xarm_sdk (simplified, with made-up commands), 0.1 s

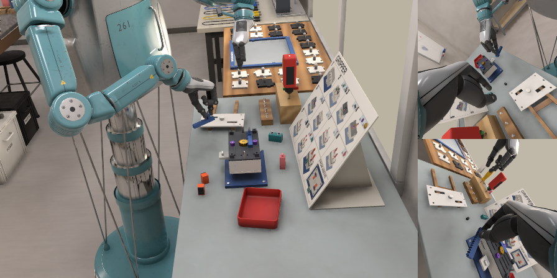R 333 22 951, 13 7 -99, 47 87 13, 0, tips 15 38 125, 16 55 126, 7 45 65. L 326 250 1019, 0 0 -100, -42 91 0, 5, tips 15 -32 124, 15 -61 126, 7 -44 74. Base. Camera 1036 -1015 1599, -49 71 -51, 85 52 -9
right.set_servo_cartesian([333.2, 21.8, 951.3, 172.6, 4.5, 150.8])
right.set_gripper_position(0)
right.move_thumb(15.3, 37.7, 125.0)
right.move_index(16.0, 55.3, 126.3)
right.move_middle(6.7, 44.9, 65.4)
left.set_servo_cartesian([326.3, 250.0, 1018.5, 180.0, 0.2, -155.3])
left.set_gripper_position(47)
left.move_thumb(15.2, -32.1, 123.9)
left.move_index(15.3, -61.4, 125.7)
left.move_middle(6.5, -43.6, 73.9)
base.move(0.0, 0.0, 0.0)

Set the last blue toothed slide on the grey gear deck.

right.set_servo_cartesian([345.6, 14.1, 959.3, 173.0, 4.9, 139.9])
right.set_gripper_position(2)
right.move_thumb(16.5, 44.8, 122.9)
right.move_index(17.2, 48.3, 123.8)
right.move_middle(6.7, 44.9, 65.3)
left.set_servo_cartesian([326.2, 249.7, 1018.5, 179.9, 0.2, -155.3])
left.set_gripper_position(46)
left.move_thumb(15.1, -32.1, 123.9)
left.move_index(15.3, -61.6, 125.7)
left.move_middle(6.5, -42.8, 73.1)
base.move(0.0, -0.1, 0.0)
